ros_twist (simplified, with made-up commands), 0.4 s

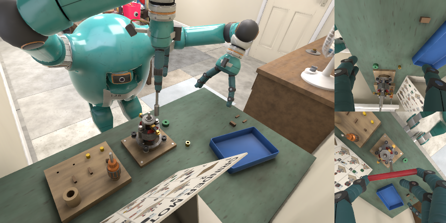R 474 -22 268, 1 1 -100, -81 59 0, 74, tips 0 -49 145, 12 57 146, -12 26 145. L 470 225 131, 5 -42 -91, 99 11 0, 126, tips 0 75 145, 12 -74 147, -12 -74 147. Base. Camera 854 -263 526, -62 45 -65, 54 84 7

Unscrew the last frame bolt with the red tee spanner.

right_twist: {linear: {x: -0.002, y: -0.009, z: 0.008}, angular: {x: 0.00, y: 0.01, z: -1.78}}
right_gripper: {position: 0.059}
right_thumb: {thumb_x: 0.000, thumb_y: 0.000, thumb_z: 0.000}
right_index: {index_x: 0.000, index_y: 0.000, index_z: 0.000}
right_middle: {middle_x: 0.000, middle_y: 0.000, middle_z: 0.000}
left_twist: {linear: {x: 0.000, y: 0.000, z: 0.000}, angular: {x: 0.00, y: 0.00, z: 0.00}}
left_gripper: {position: 0.126}
left_thumb: {thumb_x: 0.000, thumb_y: 0.000, thumb_z: 0.000}
left_index: {index_x: 0.000, index_y: 0.000, index_z: 0.000}
left_middle: {middle_x: 0.000, middle_y: 0.000, middle_z: 0.000}
cmd_vel: {linear: {x: 0.000, y: 0.000}, angular: {z: 0.000}}
